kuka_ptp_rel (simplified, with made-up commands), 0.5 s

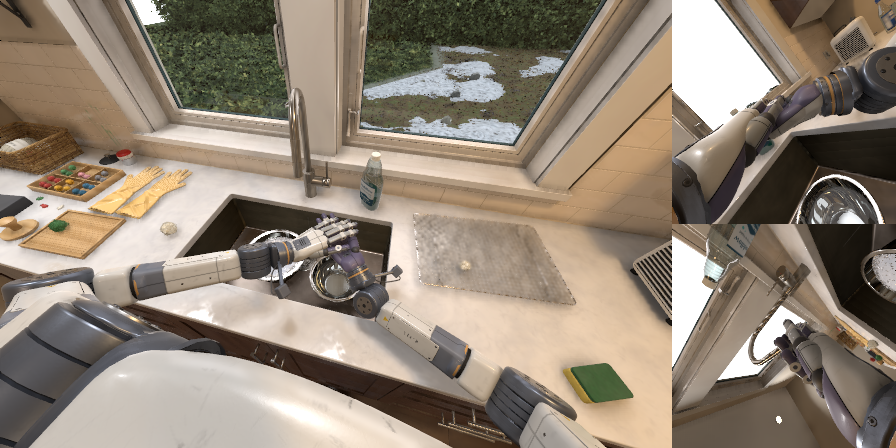R joints 34 9 -79 83 -113 -38 -35, 500 167 1127, 30 36 88, 56 68 -47, 29, tips 56 104 74, 27 143 97, 4 153 102, -18 145 98, -40 123 85. L joints 2 64 -37 122 -6 -8 56, 464 176 1004, 46 -38 -80, -62 51 -59, 29, tips 56 -104 75, 27 -143 97, 4 -152 103, -18 -144 99, -40 -123 85. Torso joints 838. Base. Head 22 48. Camera 124 28 1548, 62 25 -74, 38 -93 0

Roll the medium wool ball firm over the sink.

R: PTP_REL {A1 0.15, A2 0.09, A3 -0.04, A4 -0.17, A5 -0.04, A6 -0.11, A7 0.38}
R: GRIP(28.9)
R: SET_little({little_x -0.1, little_y -0.1, little_z -1.1})
L: PTP_REL {A1 -13.91, A2 -0.17, A3 10.60, A4 5.00, A5 -2.16, A6 -0.17, A7 -1.68}
L: GRIP(28.8)
L: SET_middle({middle_x -0.2, middle_y -1.3, middle_z -1.6})
L: SET_ring({ring_x -0.3, ring_y 1.2, ring_z 1.6})
L: SET_little({little_x 0.0, little_y -0.2, little_z -0.2})
